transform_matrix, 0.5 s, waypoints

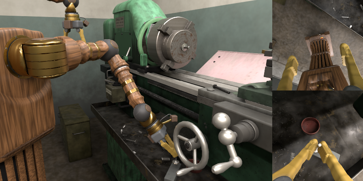R 299 -577 84, 5 -64 -76, -100 -8 1, 3. L 425 -62 482, 0 0 -100, 0 -100 0, 100. Camera -420 -651 538, 92 30 -27, 31 -95 -1
right matrix: 0.068 -0.996 0.051 0.299 -0.762 -0.085 -0.643 -0.577 0.645 0.005 -0.765 0.084; gripper: 0.003
left matrix: 1.000 0.000 -0.001 0.425 0.000 -1.000 0.004 -0.062 -0.001 -0.004 -1.000 0.482; gripper: 0.100

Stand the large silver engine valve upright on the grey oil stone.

right matrix: 0.069 -0.996 0.052 0.298 -0.762 -0.086 -0.642 -0.578 0.644 0.005 -0.765 0.079; gripper: 0.000
left matrix: 1.000 0.000 0.000 0.425 0.000 -1.000 0.004 -0.062 0.000 -0.004 -1.000 0.483
